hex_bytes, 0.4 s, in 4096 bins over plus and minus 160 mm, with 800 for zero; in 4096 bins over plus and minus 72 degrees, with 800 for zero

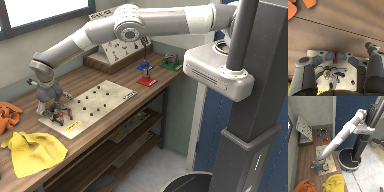R -418 746 1034, -11 96 26, 42 -19 89, 3, tips 0 -15 158, 30 97 175, 0 11 160, -30 107 171. Base. Camera 768, 1 54 84, 100 -2 0

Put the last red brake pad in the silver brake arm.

80E8097B1800800800FFF8008147F48008008008007CD7D58007A9828800800800
